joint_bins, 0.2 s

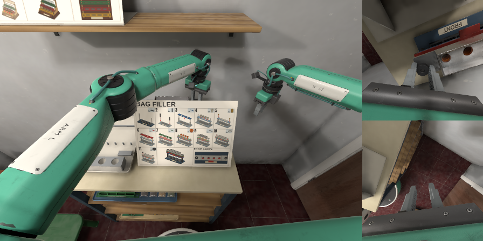R joints 90 61 -93 92 -91 86 -1, 616 -419 158, 1 0 -100, 53 -85 0, 27. L joints 90 -13 -96 37 -85 86 -167, 715 -133 161, 1 0 -100, 61 80 0, 26. Torso joints 654. Base. Camera 138 -10 626, 69 -6 -72, -8 -100 0

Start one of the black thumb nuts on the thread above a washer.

128 128 128 128 128 128 128 63 128 128 128 128 128 128 128 94 128 128 128 128
